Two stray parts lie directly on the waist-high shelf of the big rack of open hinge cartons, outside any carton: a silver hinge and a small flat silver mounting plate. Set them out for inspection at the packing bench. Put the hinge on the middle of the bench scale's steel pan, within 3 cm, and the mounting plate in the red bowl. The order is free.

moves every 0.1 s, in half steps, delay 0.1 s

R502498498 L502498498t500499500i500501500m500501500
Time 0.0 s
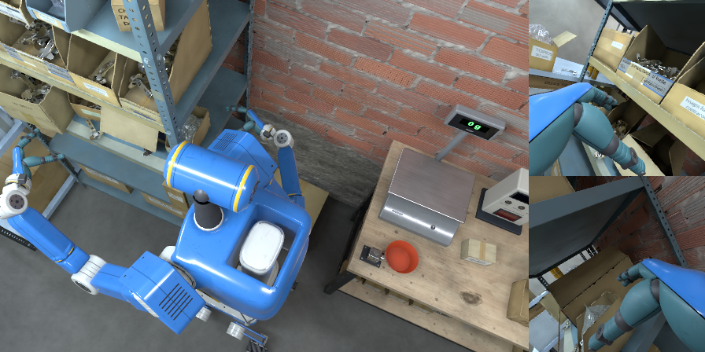C565 R491833458403521493490490599096t515488623i521606624m504606625e549836356 L354781402561533572574508434096t515512623i521394624m504394625e389825311

L505504493497500504500t500489501i500512501m500512500
L511514484495502507500i500513501
L519528469491504515500t500485501i500513501m500512500
L528542454486504522500t500487500i500512500m500512500
R501496496 L535552445481504527500t500487500i500511500m500512500
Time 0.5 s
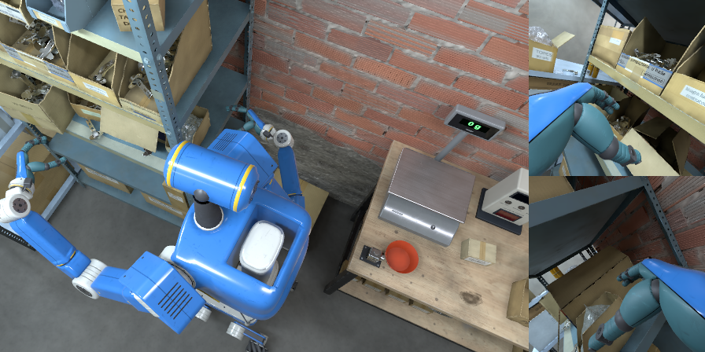C565 R491833458403522493490490599096t515488623i521606624m504606625e549836356 L357786398559541569573510432076t515498624i521409626m504407625e389827308

L538558441479506531500t500488500i500510500m500512500
L540560442479508531500t500488500i500511500m500512500
L540562442479508531500t500490500i500511500m500512500
L540562442479506531500t500498500i500503500m500501500
L540562442479506531500t501486498i500510498m500505499
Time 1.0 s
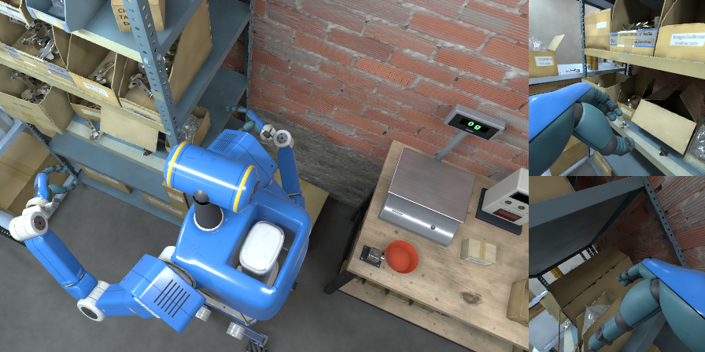C565 R490833458403522493490490599096t515488623i521606624m504606625e549836356 L366803383547568557566516426040t515481624i521426626m504426625e393834293

L539558446481506529500t500497500i500502500m500503500
L536552451482506525500i500503500m500502500
L526538464487504520500t500490498i500508499m500506499
L518526477490504513500t500502500i500499500m500501500
L510512487495502507500
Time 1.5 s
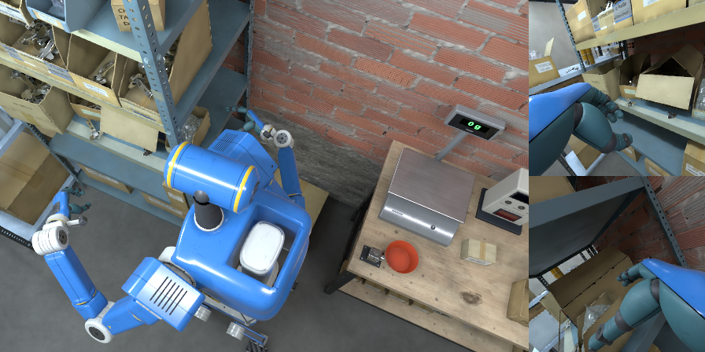C565 R491833458403521493490490599096t515488623i521606624m504606625e549836356 L374817370531585543558519421026t516472624i521433625m504429625e400838278

hold
hold
L500498500
hold
B500502498
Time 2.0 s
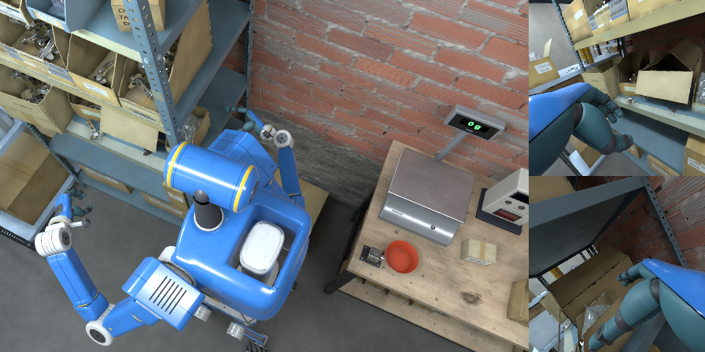C565 R491833458403522493490490599096t515488623i521606624m504606625e549836356 L374819369529586542558519420034t515478624i521429625m504429625e401839276

B501507492
B503513485
B505520477
B506526470
B507533463
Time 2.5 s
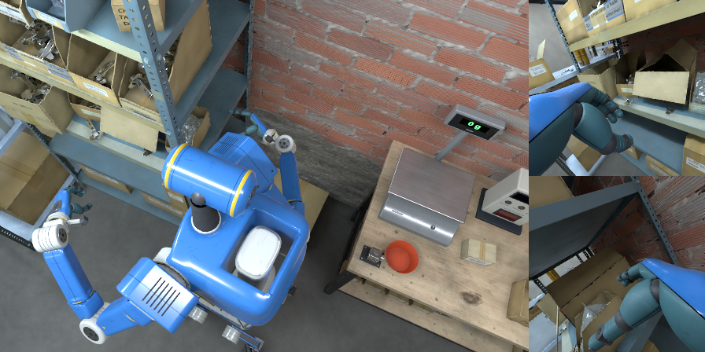C565 R494833454402521498496491599096t515488623i521606624m504606625e547836350 L373819372531586540553519417034t515478624i521429625m504429625e395839275

B509539456
B511544449
B513548443
B514553438
B515557433
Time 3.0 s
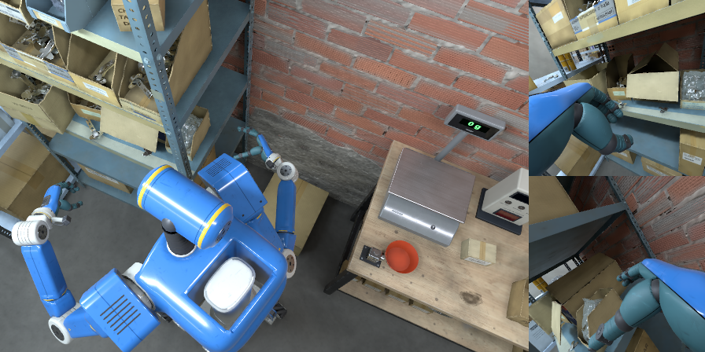C565 R500833433404521516514490598096t515488623i521606624m504606625e534836323 L366819375538586534537519409034t515478624i521429625m504429625e372839277

B516561428
B517563426
B518567422
B518568421
B519569420
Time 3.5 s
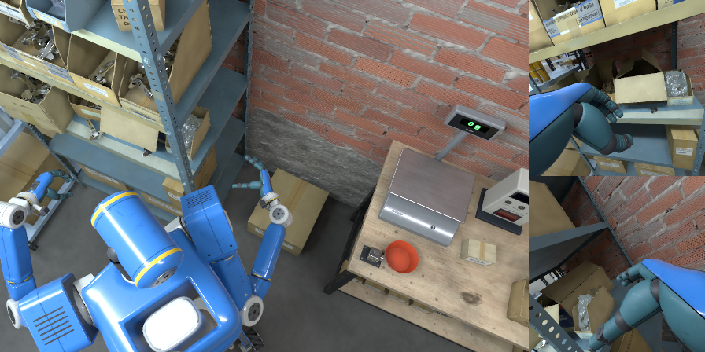C565 R503833402412521542541490591096t515488623i521606624m504606625e506836288 L358819384546586521510519402034t515478624i521429625m504429625e337839287

B520570418
B520570418
B519568420
B518567421
B518566422
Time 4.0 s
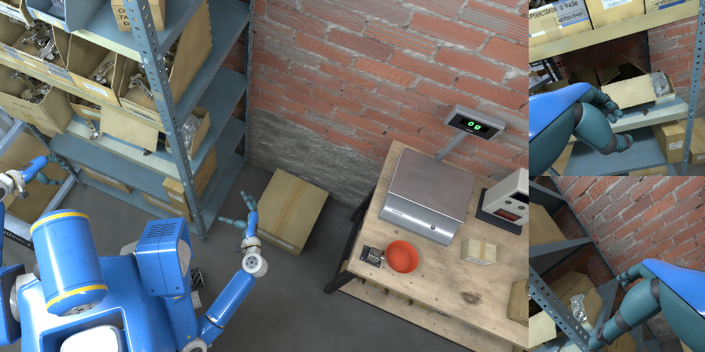C565 R494832369429522567567490574096t515488623i521606624m504606625e464836259 L351819395551586506480519404034t515478624i521429625m504429625e302839310

B517564425
B516561429
B515557433
B514553438
B512548444
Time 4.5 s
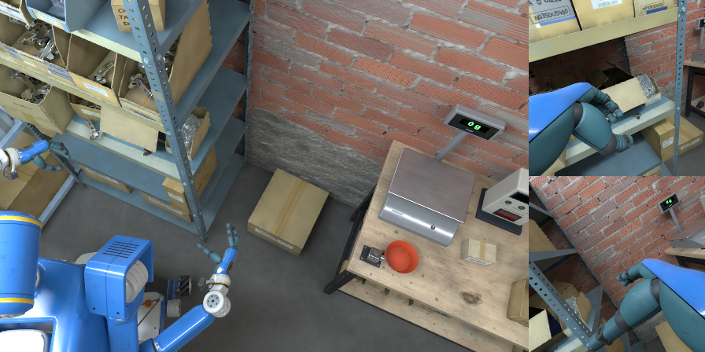C565 R479832343450522584584490553096t515488623i521606624m504606625e420836245 L348819407551586492455519413034t515478624i521429625m504429625e279839339

B511543450
B510538455
B508533462
B505526470
B504520477
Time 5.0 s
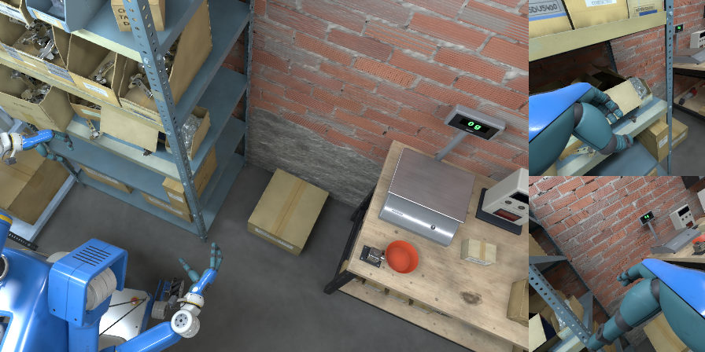C565 R467833329465522591592490538096t515488623i521606624m504606625e390836243 L349819415549586484440519422034t515478624i521429625m504429625e268839361

B503513484
B502506492
hold
hold
hold
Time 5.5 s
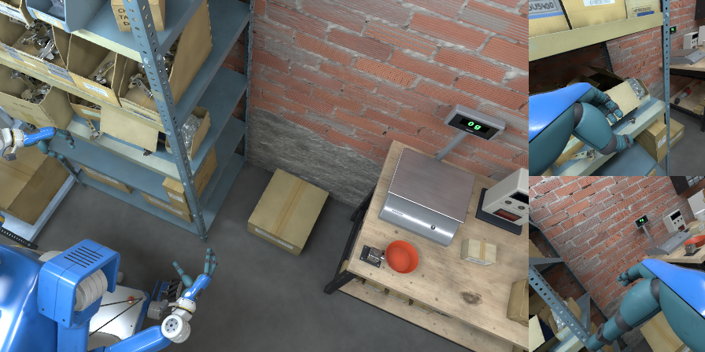C565 R464833326469522592594490534096t515488623i521606624m504606625e381836244 L350819417548586482437519424034t515478624i521429625m504429625e266839368

hold
hold
hold
hold
hold
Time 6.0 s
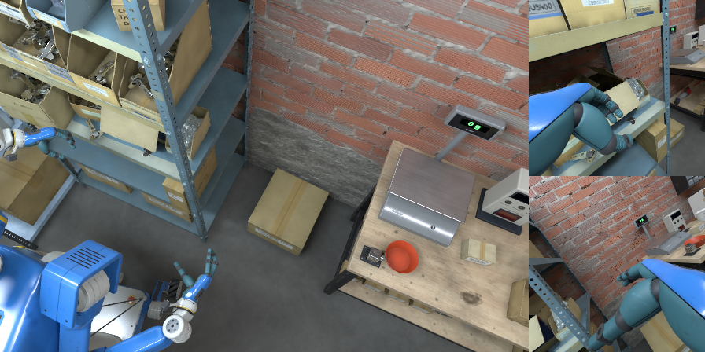C565 R465833326469522592594490534096t515488623i521606624m504606625e381836244 L350819417548586482437519424034t515478624i521429625m504429625e266839368

hold
hold
Rm500498500
Ri498500500m500481499
Ri496500500m500456485
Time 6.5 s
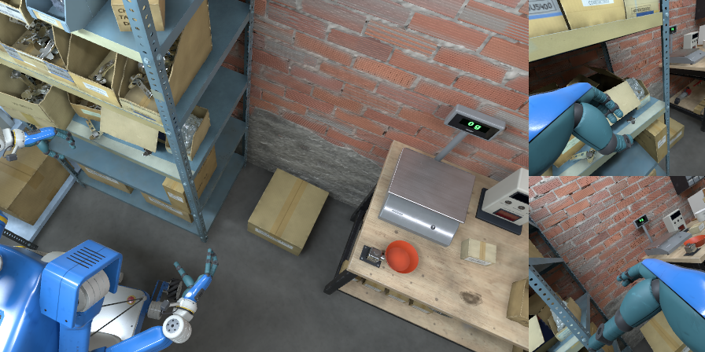C565 R465833326469522592594490534096t515488623i521606624m504605625e381836244 L350819417548586482437519424034t515478624i521429625m504429625e266839368

Ri495500500m501444462
Ri496500500m502457456
Rm502480467
hold
Rm501498493
